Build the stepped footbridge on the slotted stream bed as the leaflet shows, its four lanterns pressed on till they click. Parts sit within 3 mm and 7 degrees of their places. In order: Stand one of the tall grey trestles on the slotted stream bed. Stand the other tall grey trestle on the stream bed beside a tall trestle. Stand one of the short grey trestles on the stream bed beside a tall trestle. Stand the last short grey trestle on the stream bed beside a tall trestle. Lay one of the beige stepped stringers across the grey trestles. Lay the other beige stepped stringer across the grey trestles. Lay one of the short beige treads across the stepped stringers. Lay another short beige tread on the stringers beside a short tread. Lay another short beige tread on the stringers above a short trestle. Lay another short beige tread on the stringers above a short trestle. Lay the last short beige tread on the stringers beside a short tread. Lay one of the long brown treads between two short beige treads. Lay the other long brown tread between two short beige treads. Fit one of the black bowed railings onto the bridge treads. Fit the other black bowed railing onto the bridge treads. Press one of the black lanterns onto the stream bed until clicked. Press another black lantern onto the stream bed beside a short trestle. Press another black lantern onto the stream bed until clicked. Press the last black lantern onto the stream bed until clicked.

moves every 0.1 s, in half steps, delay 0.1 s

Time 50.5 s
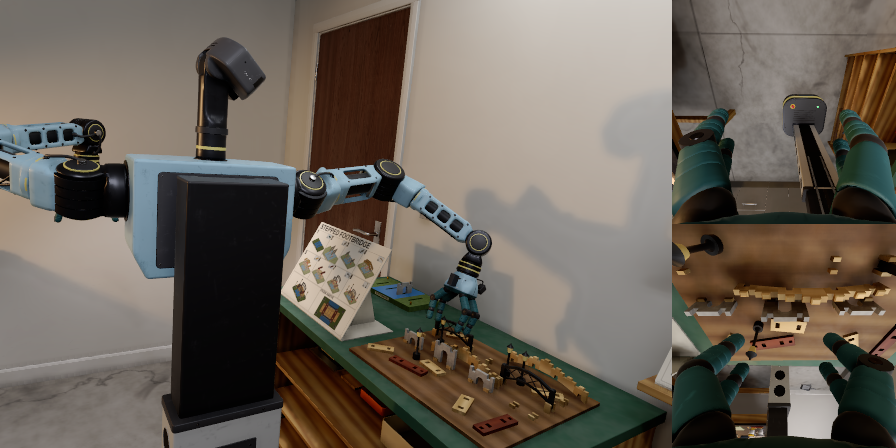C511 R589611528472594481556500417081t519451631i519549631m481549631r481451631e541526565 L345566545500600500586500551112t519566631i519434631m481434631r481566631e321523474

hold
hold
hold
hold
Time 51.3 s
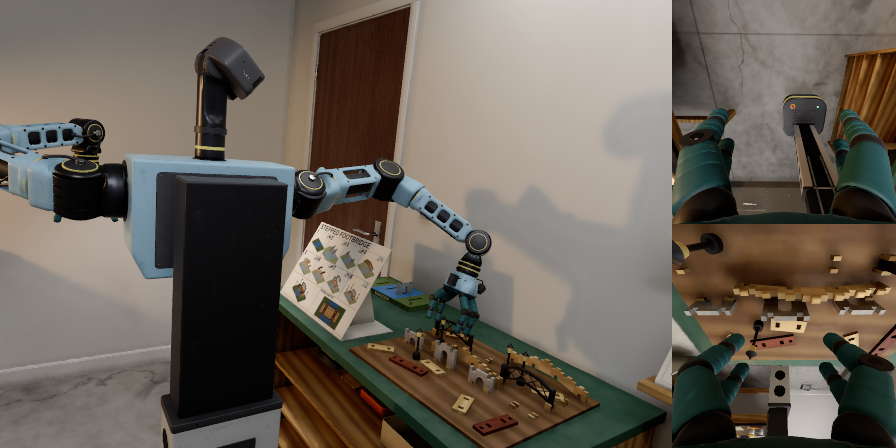C511 R589611528471594481556500417081t519451631i519549631m481549631r481451631e541526565 L345566546500600500586500551112t519566631i519434631m481434631r481566631e321523474

hold
hold
R501518496
R502536497
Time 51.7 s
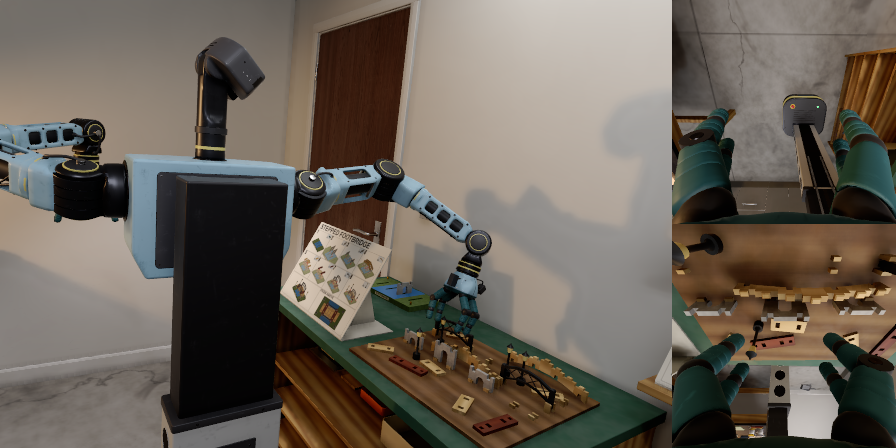C511 R589612528471594481556500417081t519451631i519549631m481549631r481451631e542526564 L345566546500600500586500551112t519566631i519434631m481434631r481566631e321523474

R501556496499502502500
R496562492
R493560490
R486550488
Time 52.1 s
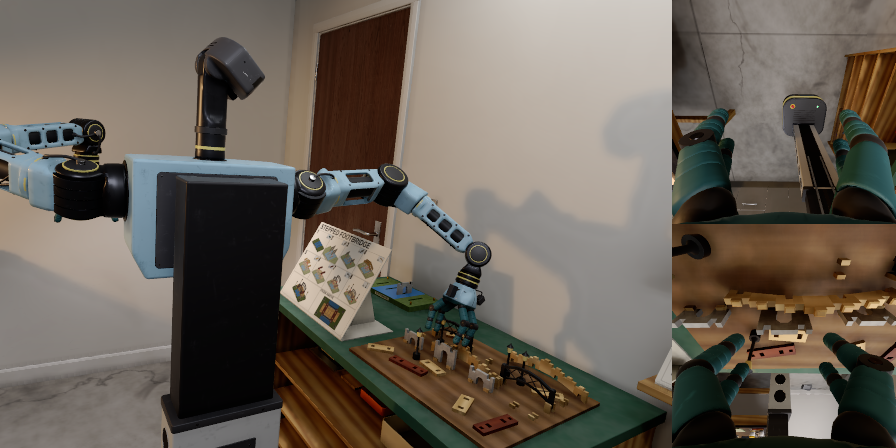C511 R589621527470593480555500416081t519451631i519549631m481549631r481451631e544530561 L345566546500600500586500551112t519566631i519434631m481434631r481566631e321523474

R488536489
R490524493
hold
R496506495
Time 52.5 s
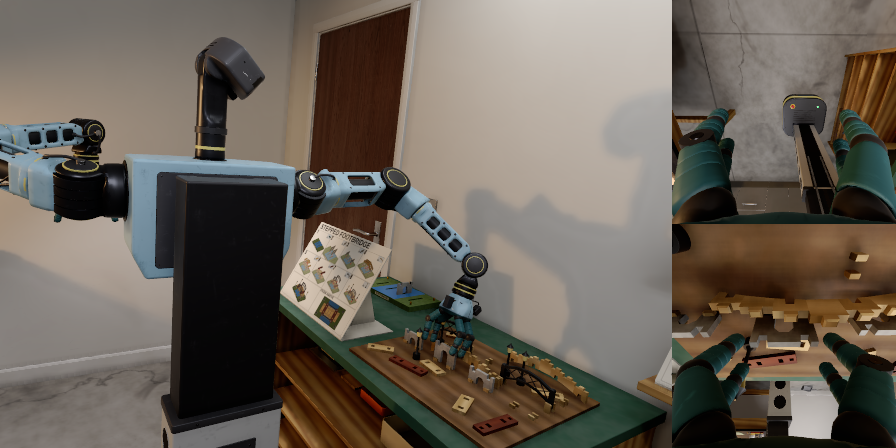C511 R587626526470593480555500416081t519451631i519549631m481549631r481451631e545531560 L345566546500600500586500551112t519566631i519434631m481434631r481566631e321523474

hold
hold
hold
Rt500506500i500494500m500494500r500506500
Rt500512500i500488500m500488500r500512500
